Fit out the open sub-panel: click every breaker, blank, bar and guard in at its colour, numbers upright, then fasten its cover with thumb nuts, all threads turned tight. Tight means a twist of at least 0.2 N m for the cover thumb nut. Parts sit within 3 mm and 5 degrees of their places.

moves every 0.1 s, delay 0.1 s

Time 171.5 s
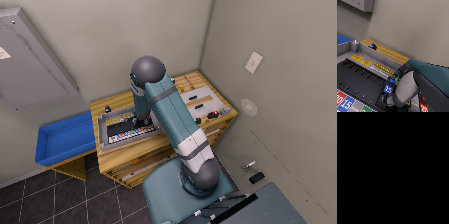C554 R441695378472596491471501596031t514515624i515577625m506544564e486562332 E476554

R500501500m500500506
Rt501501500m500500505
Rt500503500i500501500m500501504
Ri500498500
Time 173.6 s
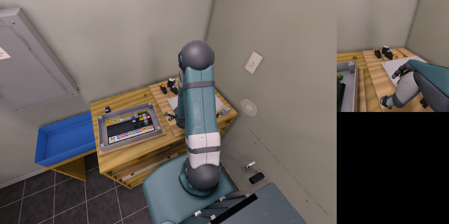C554 R506687382455586523544498590038t515511624i515583625m506544574e522556341 E476554

R574506499504526506500
R571508492505525505500
R566509484505523504500
R551510480504519503500
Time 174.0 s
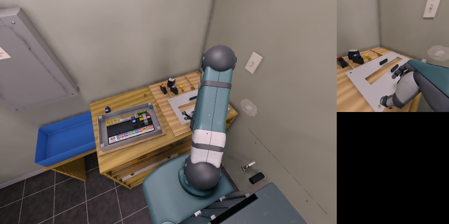C554 R536689383460580544574500567038t515511624i515583625m506544574e540562344 E476554

R530510481502512502500
R513508486501506500500
R505505493
hold
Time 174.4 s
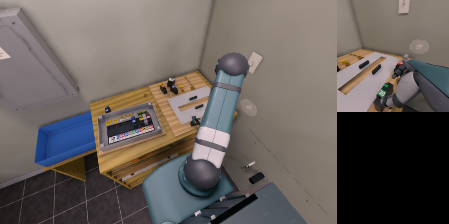C554 R553693376468576556587501549038t515511624i515583625m506544574e552568346 E476554

hold
hold
R498501504500499500500
R495504508500498500500
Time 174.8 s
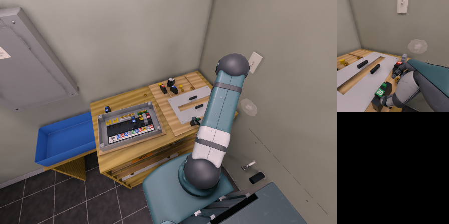C554 R554694375469576556588500548038t515511624i515583625m506544574e552569346 E476554

R494510511500497500500
R494514511500497500500
R496514508
R498510503
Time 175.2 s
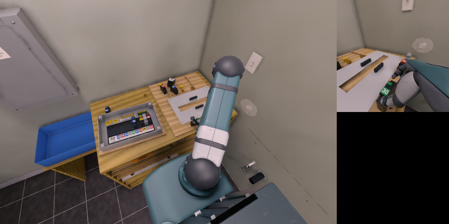C554 R551698380467576555586500552038t515511624i515583625m506544574e551573349 E476554

R500505500
hold
hold
Rt500507500i500495500
hold
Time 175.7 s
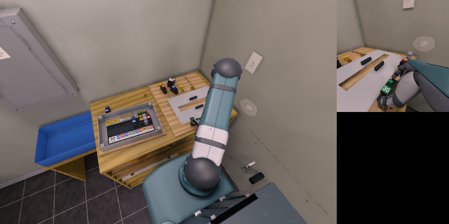C554 R551700380466576555586500552038t515511624i515583625m506544574e551576351 E476554

Ri500495500
Rt500499500i500495500
Ri500495500
Rt500499500i500499500
